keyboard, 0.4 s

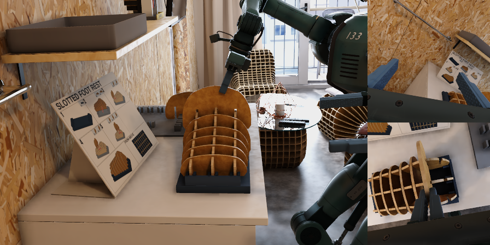R 106 319 1333, -39 92 4, 12 1 99, 6. L 245 249 738, -98 7 16, 13 -35 93, 110. Base. Camera 546, -2 30 95, 100 5 0

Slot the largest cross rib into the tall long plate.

R> f27 x6
